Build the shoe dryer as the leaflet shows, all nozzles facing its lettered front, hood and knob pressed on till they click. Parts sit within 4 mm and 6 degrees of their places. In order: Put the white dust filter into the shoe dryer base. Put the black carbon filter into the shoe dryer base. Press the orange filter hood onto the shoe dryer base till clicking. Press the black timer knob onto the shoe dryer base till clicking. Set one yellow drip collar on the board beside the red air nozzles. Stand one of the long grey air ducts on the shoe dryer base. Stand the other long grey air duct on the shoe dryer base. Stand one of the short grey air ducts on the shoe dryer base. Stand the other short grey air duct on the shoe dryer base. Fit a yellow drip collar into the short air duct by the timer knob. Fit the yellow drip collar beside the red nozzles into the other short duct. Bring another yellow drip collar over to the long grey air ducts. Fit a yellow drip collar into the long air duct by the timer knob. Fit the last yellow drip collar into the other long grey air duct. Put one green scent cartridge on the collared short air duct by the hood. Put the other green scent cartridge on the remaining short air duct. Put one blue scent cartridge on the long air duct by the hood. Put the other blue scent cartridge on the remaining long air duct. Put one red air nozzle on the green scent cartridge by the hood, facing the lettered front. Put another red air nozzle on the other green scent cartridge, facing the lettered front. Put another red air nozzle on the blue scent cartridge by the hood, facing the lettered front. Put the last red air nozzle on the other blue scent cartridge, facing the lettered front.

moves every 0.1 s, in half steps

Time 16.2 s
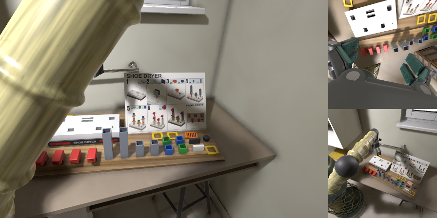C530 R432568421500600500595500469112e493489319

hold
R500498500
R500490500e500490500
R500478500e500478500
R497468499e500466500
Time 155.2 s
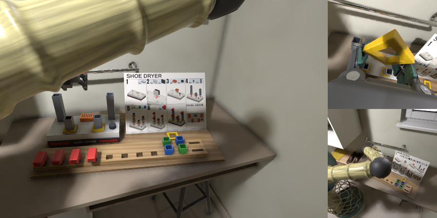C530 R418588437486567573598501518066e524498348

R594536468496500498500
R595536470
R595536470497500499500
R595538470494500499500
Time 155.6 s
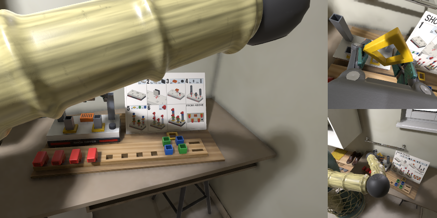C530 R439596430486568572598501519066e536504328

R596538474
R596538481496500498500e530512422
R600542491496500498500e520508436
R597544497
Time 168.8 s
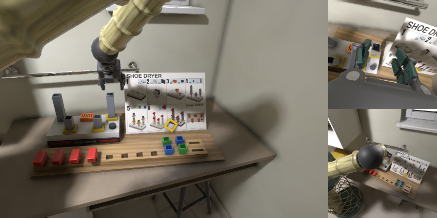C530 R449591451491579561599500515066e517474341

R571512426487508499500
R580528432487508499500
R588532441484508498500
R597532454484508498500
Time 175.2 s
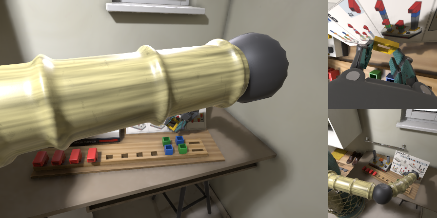C530 R520637449452584525584552485053e539527331

R447428468486510505500
R422434478479514505500e496442493
R410438484474518508500e487442506
R407442488472520509500e481442518
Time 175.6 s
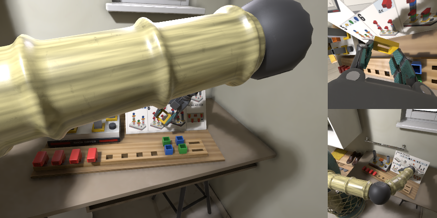C530 R505623444451585519579553470053e538514328

R407442488472520509500
R407444488474518508500
R404442490474518508500
R404446490474520508500e472450526
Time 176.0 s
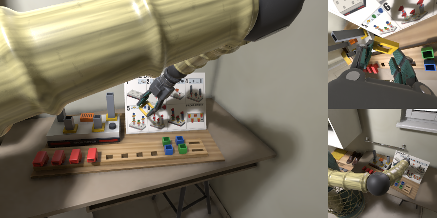C530 R486610441448585510570549448053e533500333

R402448491474520508500e472454526
R402454494474518508500e468458531
R401458499475520510500
R399466503475520510500
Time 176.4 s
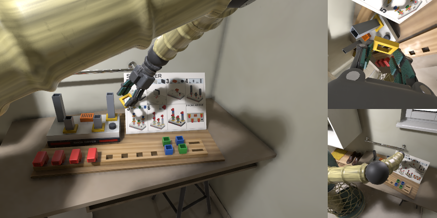C530 R464600440444583502558541430053e526490340

R395468506475520510500
R395476508476518507500e456478549
R396482510476518507500
R394486514475520510500
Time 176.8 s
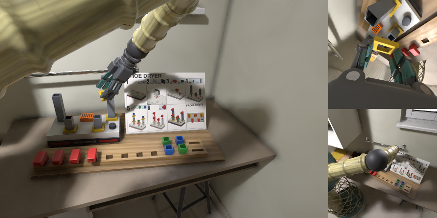C530 R444595441440580495547530417053e516484350

R395490516475520510500
R395492516476520507500e451496552
R393492517476520507500e453502551
R395492516477520508500
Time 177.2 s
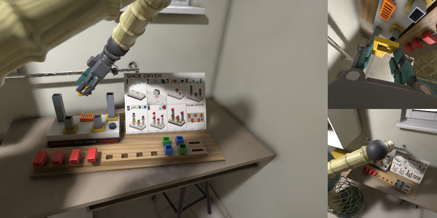C530 R418593445434574489530513405053e504483363

R396494517480518509500
R399496518484514506500
R402500515489510502500
R420512513495506503500e461514536
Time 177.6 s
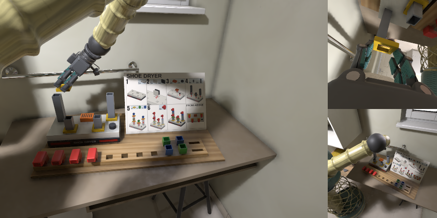C530 R395592448430570487519501402053e491483373

R443522509499502503500e474524530
R470526506e487524521
R489524502e496518512
R497516499e501510504
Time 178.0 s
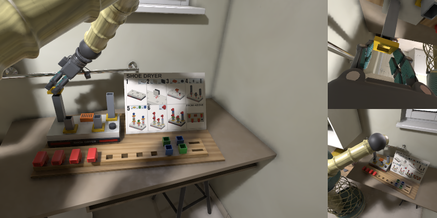C530 R387597450429569487518501402053e488488378

R500508500e501506502
Re500502500
hold
hold
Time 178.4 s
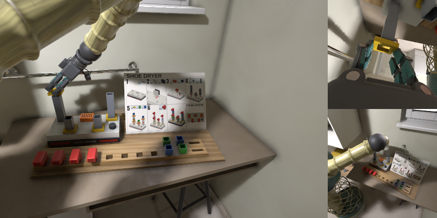C530 R387598450429569488518501402053e488489379

hold
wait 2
R501500497
hold
hold
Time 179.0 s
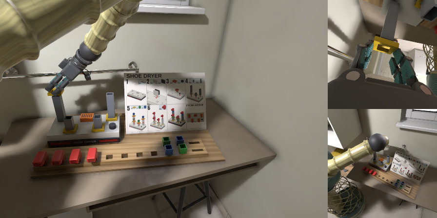C530 R387598449429569488518501402053e488488378

R500500500
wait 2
R499502498
R499506498
R499508498
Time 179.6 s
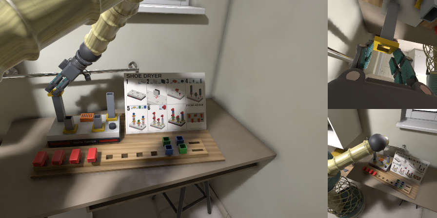C530 R387599449429569488518501402053e488489379

R500510500
R500510500
R498510501
R500510500
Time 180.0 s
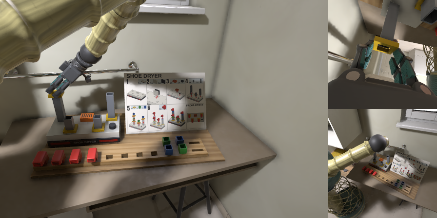C530 R387601449428569487518501402053e488490379

R500500500
hold
R497500499
hold
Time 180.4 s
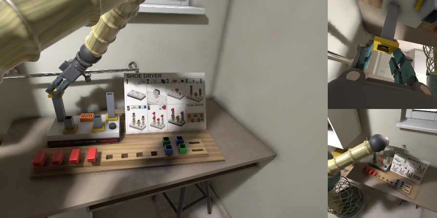C530 R387601449429569488518501402053e488490379

hold
hold
hold
R500496500
R498492501
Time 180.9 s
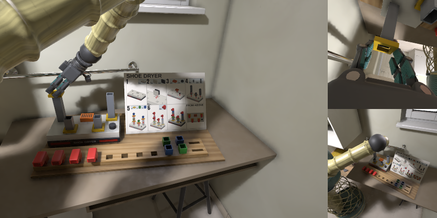C530 R387600449429569488518501402053e488490379

R498492501
R499496498501502497500
R499500498
R500504500500500500500
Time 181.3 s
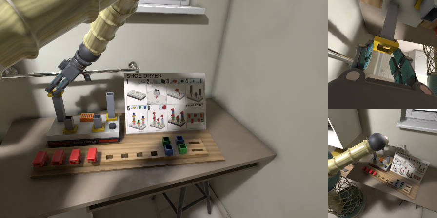C530 R387600449429570488517501402053e487488379

R500510500
R500510500
R500508500
R500508500
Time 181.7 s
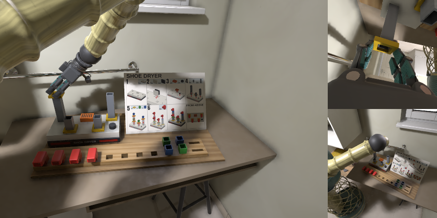C530 R387601449429569488518501402053e487490379

R500510500
R500510500
R498508501
hold
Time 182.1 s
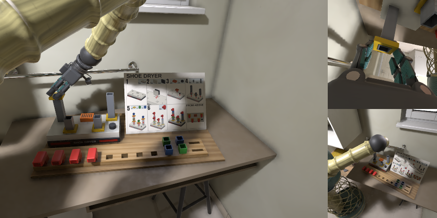C530 R387604449429570488518501402053e487491380

R499500498
hold
hold
R500516500
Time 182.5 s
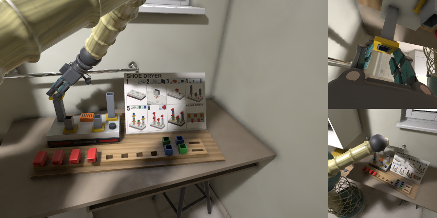C530 R387604449429570488518501402053e487491380

R500532500
R498544501
R500550500
R499554498
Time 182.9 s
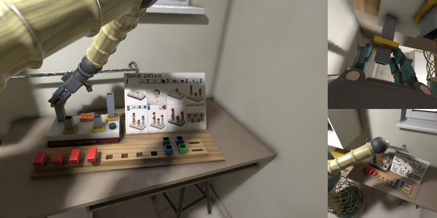C530 R387613449429569488518501402053e487497383

R500554500e502544513
R500554500
R500556500
R500554500
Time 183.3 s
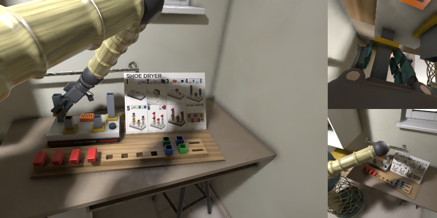C530 R387625449429569488518501402053e486506386

R500548500
R500536500
R502524499500500500510
R500510500500500500509
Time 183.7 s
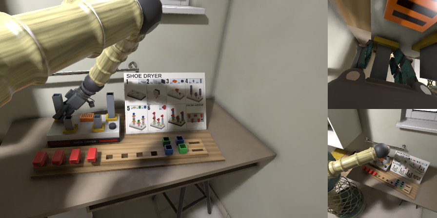C530 R387634449429569488518501402058e486513388

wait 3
R500500500
hold
hold
R499484498
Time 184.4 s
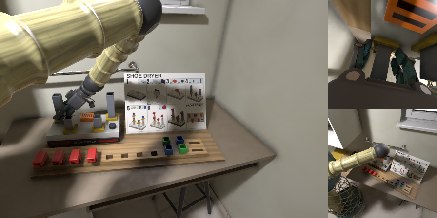C530 R387634449429569488518501402062e486513388

R499464498
R500438500e507456486
R499418498e508442480
R500400500e505428475
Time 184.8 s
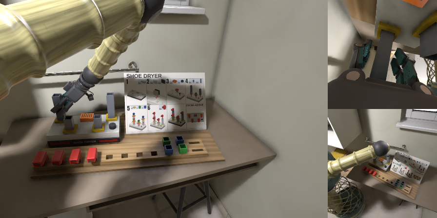C530 R387621449429569488518501402062e487504385

R500394500500500500482e503424472
R502392499502498499500e503424469
R510394493503494498500e504428466
R533408485507484496500e512434461
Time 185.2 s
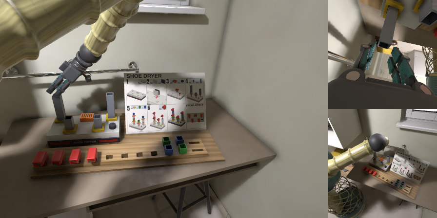C530 R388598449430570488519503402044e488487378

R556428476509476492500e519444456
R576458470510472491500
R586488464513470491500
R591508463515468490500
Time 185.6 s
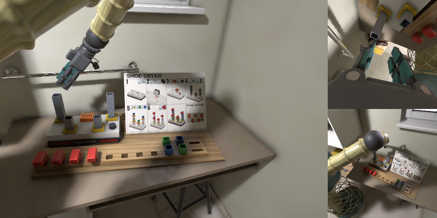C530 R403588442438576482538510408044e494477368

R592522462515466487500
R591528463515466487500e531498472
R591532463514468488500e535502469
R591532463514468488500e529498471
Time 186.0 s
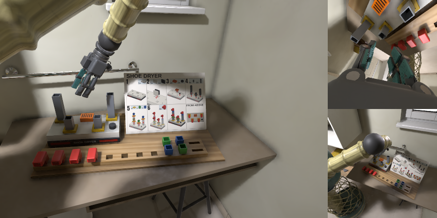C530 R423593434449583478560516421044e501476361

R591532463515466487500e528496469
R590530466515466487500e529496468
R589530467515468487500e526496468
R590532468515468487500e526498468
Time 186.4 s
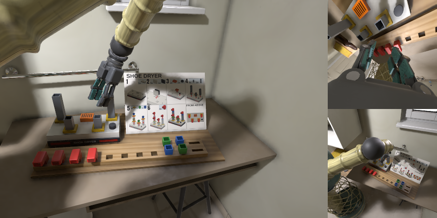C530 R443599427462590478578518440044e508475353

R592536472515468487500e526502470
R594536478515468487500e525504473
R593538483515466487500e524508474
R594540490515466487500e523512477
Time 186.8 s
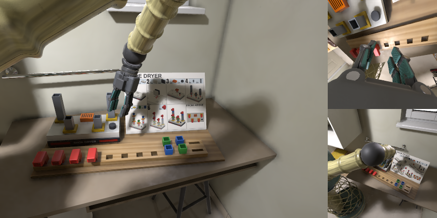C530 R461605422473595481590517460044e514476346

R593542495515468487500e524518482
R593544502515468487500e522518485
R592546508515468487500e519522489
R591546513515468487500e519524492
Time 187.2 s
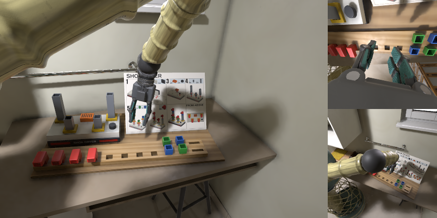C530 R481614422486598487598512485044e519480342

R589546517515468487500e518526495
R587548518515470487500e518530495
R587552518515472487500e518534495
R572552517510478491500e516536502
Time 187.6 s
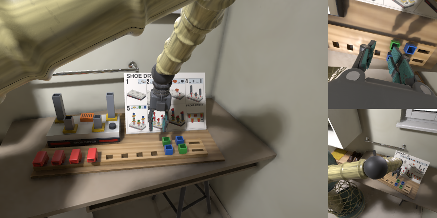C530 R503626426497600497599503511044e524487340

R557552512507486493500
R534544508
R515534504503498498500
R504520502
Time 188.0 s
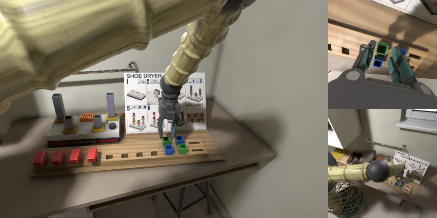C530 R512635428500600501598500518044e525494342

R500512500
hold
hold
hold
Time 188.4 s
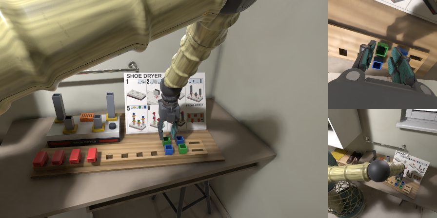C530 R512637428500600501598499518044e525494343

R499512498500498500500
R498524497
R498532497
R497532499e503522508
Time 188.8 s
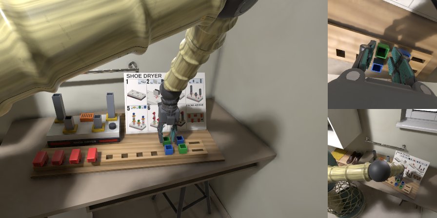C530 R512641428500600501598500519044e525497345

R498526501
R500518500
hold
hold
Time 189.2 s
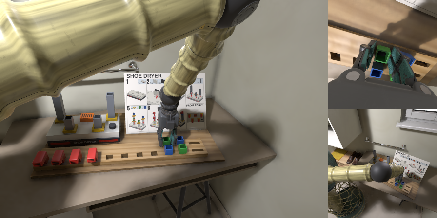C530 R512646428500600501598500519044e525500346

R498498501500500500483
hold
hold
R499500498
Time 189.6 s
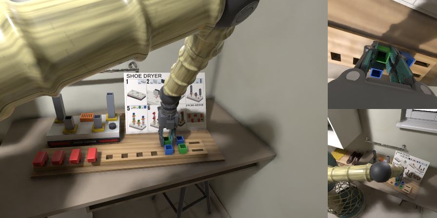C530 R512646428500600501598500519031e525500346

hold
R499500498500500500493
hold
R500500500500500500504
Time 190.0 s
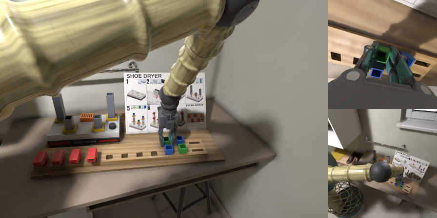C530 R511646428500600501598500519031e525500346

hold
hold
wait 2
R498486501
R498472501
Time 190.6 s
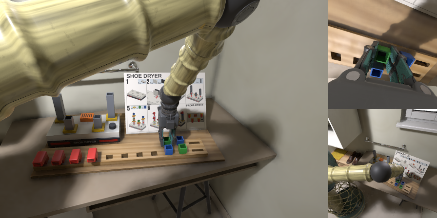C530 R512645428500600501598500519031e525499346

R500460500
R498452497
R493432500e504464471
R487416502
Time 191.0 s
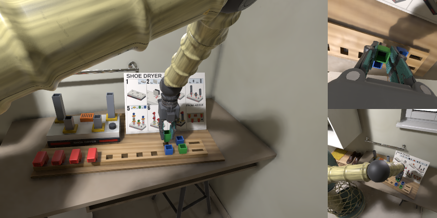C530 R511634428500600501598500519031e526493341

R469410501
R446414502e483444485
R423430504e476450500
R408450504e467456515
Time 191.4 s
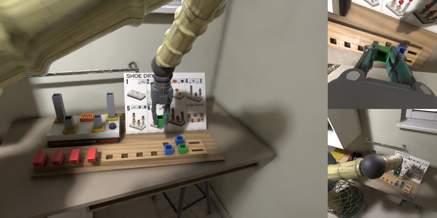C530 R500616428500600501598499519031e522481338

R401468504e460462527
R397482504e457470536
R392488505e454474543
R394492504e453478544
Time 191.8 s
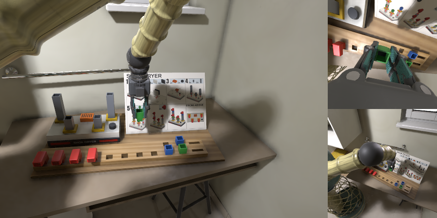C530 R478611429501600501598499519031e512473345

R394494504e448480545
R394494504e445480544
R394492504e443478544
R394494504e441482545
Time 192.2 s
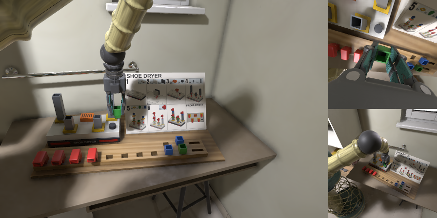C530 R455609430501600501598499519031e500468355

R392494505e438486544
R392494505e435486544
R394494504e434486542
R396494503e435490539
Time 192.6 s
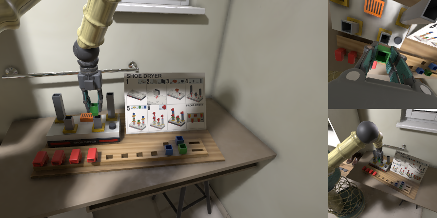C530 R431608431501600501598499519031e485464366

R396494503e434492537
R400496505e433494536
R411504504e439500534
R429514502e449506532
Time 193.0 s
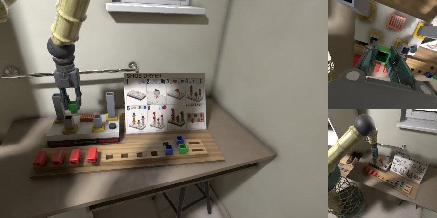C530 R409608431500600501598499519031e470463374

R458522502e466510525
R481524501e482514517
R494518499
R500510500
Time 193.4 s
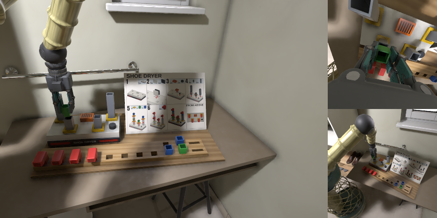C530 R403613432500600501598500519031e464465378

hold
hold
hold
R502500499
R501504497
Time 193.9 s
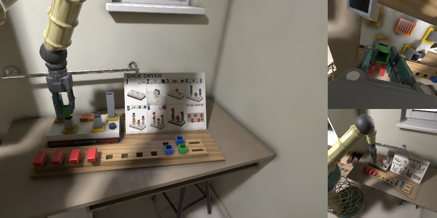C530 R404613432500600501598500519031e464466378

R499506498500498500500
R500508500
R500508500
R500510500
